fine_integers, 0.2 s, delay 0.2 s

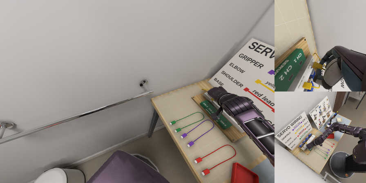R 624 -46 899, 62 -28 -74, 46 88 5, 4, tips 15 27 90, 15 50 91, 5 37 55, -8 35 50, -18 34 45. Base. Camera 107 49 1345, 46 43 -78, 67 -74 0
62355,-4584,89927,5984,23290,-1629,390,1458,2680,8955,1514,4989,9119,547,3670,5542,-797,3458,4961,-1798,3446,4485,0,0,0

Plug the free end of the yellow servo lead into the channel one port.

62656,-4875,88113,5995,22778,-1665,0,1458,2980,8955,1564,4716,8955,543,3670,5619,-801,3466,4949,-1777,3449,4477,-4,-1,0
